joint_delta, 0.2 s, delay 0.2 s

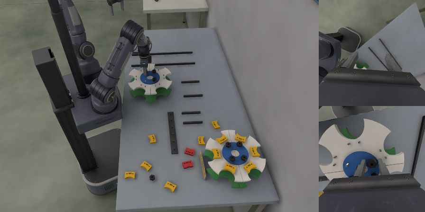R joints -29 43 7 105 -28 48 -96, 390 16 968, 0 0 -100, 45 89 0, 37. L joints 20 0 8 85 -20 91 -80, 365 388 1222, 0 0 -100, 92 39 0, 81. Torso joints 574. Base. Camera -81 -1185 2036, 29 61 -74, 90 -44 -1

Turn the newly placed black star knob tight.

R604517639500392546030478 B500500500
